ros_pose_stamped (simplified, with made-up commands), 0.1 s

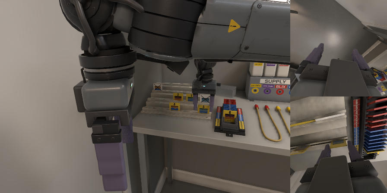R 266 -343 49, 0 0 -100, -93 36 0, 57. L 539 199 221, 0 0 -100, 0 -100 0, 94. Base. Camera 487 438 397, 4 -94 -34, -100 -2 -6
right_pose: {position: {x: 0.2663, y: -0.3425, z: 0.0489}, orientation: {x: 0.566, y: -0.824, z: 0.000, w: 0.000}}
right_gripper: {position: 0.0565}
left_pose: {position: {x: 0.5388, y: 0.1992, z: 0.2210}, orientation: {x: -1.000, y: 0.000, z: 0.000, w: 0.000}}
left_gripper: {position: 0.0940}
base: {forward: 0.0000, left: 0.0000, turn_left: 0.000}

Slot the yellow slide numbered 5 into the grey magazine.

right_pose: {position: {x: 0.2662, y: -0.3426, z: 0.0499}, orientation: {x: 0.566, y: -0.824, z: 0.000, w: 0.000}}
right_gripper: {position: 0.0465}
left_pose: {position: {x: 0.5388, y: 0.1991, z: 0.2210}, orientation: {x: -1.000, y: 0.000, z: 0.000, w: 0.000}}
